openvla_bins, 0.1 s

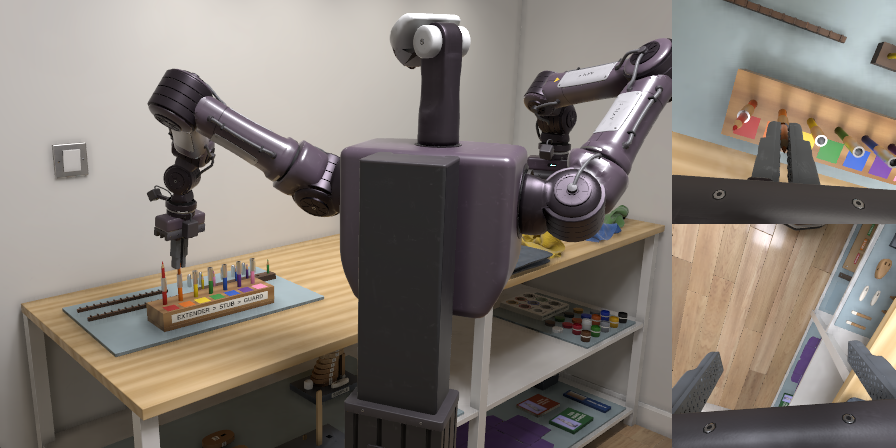R 485 -31 1540, 0 97 24, -92 -10 38, 110. L -367 90 1584, -12 94 33, 61 -19 77, 6. Base. Camera 621, 0 -97 -24

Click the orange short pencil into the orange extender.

128 128 128 128 128 128 255 128 132 129 128 128 128 0 128 128 128
